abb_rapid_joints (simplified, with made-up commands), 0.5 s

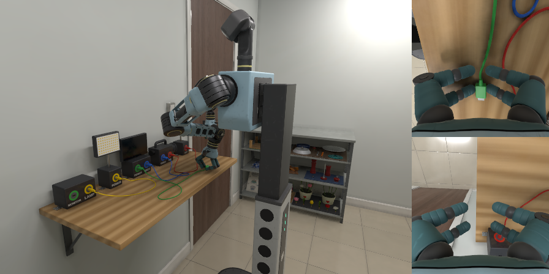R joints 68 77 -86 115 -103 76 125, 399 -336 102, 0 0 -100, -8 100 0, 33, tips 19 -25 109, 19 25 110, -19 25 110, -19 -25 109. L joints 59 -6 -109 93 -132 90 112, 287 -76 -1, 23 14 -96, 97 6 24, 14, tips 19 15 109, 19 -15 109, -19 -16 109, -19 17 111. Torso joints 846. Base. Camera -345 1007 472, 49 -84 -22, -86 -50 0
T_ROB_R: MoveAbsJ [67.8,77.1,-86.3,115.0,-102.5,76.2,124.7], v10, fine, tool0;
T_ROB_R: g_MoveTo 33.2;
T_ROB_R: Set_thumb [18.7,-24.9,109.2];
T_ROB_R: Set_index [18.6,24.5,109.7];
T_ROB_R: Set_middle [-18.6,24.7,109.7];
T_ROB_R: Set_ring [-18.6,-24.6,109.5];
T_ROB_L: MoveAbsJ [59.4,-5.6,-108.9,92.9,-132.1,90.0,112.5], v10, fine, tool0;
T_ROB_L: g_MoveTo 13.7;
T_ROB_L: Set_thumb [18.5,14.7,109.3];
T_ROB_L: Set_index [18.6,-15.2,109.1];
T_ROB_L: Set_middle [-18.6,-15.6,109.0];
T_ROB_L: Set_ring [-18.6,17.0,111.2];
Set_torso [846.4];
Set_base [0.0,0.0,0.0];

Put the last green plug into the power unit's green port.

T_ROB_R: MoveAbsJ [67.8,77.2,-86.3,115.0,-102.5,76.2,124.6], v10, fine, tool0;
T_ROB_R: Set_thumb [18.7,-24.9,109.1];
T_ROB_R: Set_index [18.6,24.6,109.6];
T_ROB_R: Set_middle [-18.6,25.0,109.8];
T_ROB_R: Set_ring [-18.6,-24.3,109.4];
T_ROB_L: MoveAbsJ [57.8,-2.5,-102.6,87.6,-121.3,85.9,102.0], v60, fine, tool0;
T_ROB_L: g_MoveTo 13.6;
T_ROB_L: Set_index [18.6,-15.3,109.0];
T_ROB_L: Set_middle [-18.6,-15.1,108.2];
T_ROB_L: Set_ring [-18.6,14.0,109.2];
Set_base [0.0,0.2,0.0];
